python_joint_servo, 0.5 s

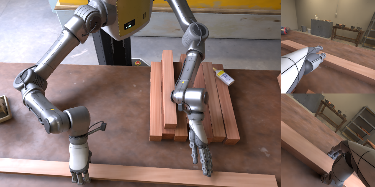R joints 7 72 13 95 -136 81 -136, 555 -637 17, 5 -5 -100, 72 -69 7, 45, tips 14 21 134, 25 83 135, 6 83 136, -12 83 131. L joints 82 -3 -70 47 49 -33 86, 765 -328 34, -4 -68 -73, -99 12 -6, 40, tips 30 -104 101, 29 -155 105, 5 -165 110, -17 -157 104. Torso joints 533. Camera 869 -649 899, -41 38 -83, 68 73 0
right.servo_j([0.130, 1.257, 0.230, 1.653, -2.375, 1.418, -2.382])
right.gripper.move(0.045)
right.move_thumb(0.014, 0.021, 0.134)
right.move_index(0.025, 0.083, 0.135)
right.move_middle(0.006, 0.083, 0.136)
right.move_ring(-0.012, 0.083, 0.131)
left.servo_j([1.423, -0.045, -1.217, 0.826, 0.860, -0.576, 1.506])
left.gripper.move(0.040)
left.move_thumb(0.030, -0.104, 0.101)
left.move_index(0.029, -0.155, 0.105)
left.move_middle(0.005, -0.165, 0.110)
left.move_ring(-0.017, -0.157, 0.104)
torso.move(0.533)

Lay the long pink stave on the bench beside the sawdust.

right.servo_j([0.121, 1.256, 0.232, 1.657, -2.370, 1.410, -2.393])
right.gripper.move(0.030)
right.move_thumb(0.016, 0.062, 0.119)
right.move_index(0.023, 0.053, 0.127)
right.move_middle(0.007, 0.066, 0.131)
right.move_ring(-0.011, 0.076, 0.130)
left.servo_j([1.470, -0.062, -1.289, 0.767, 0.961, -0.531, 1.503])
left.gripper.move(0.039)
left.move_thumb(0.030, -0.104, 0.102)
left.move_index(0.029, -0.154, 0.105)
left.move_ring(-0.022, -0.156, 0.106)
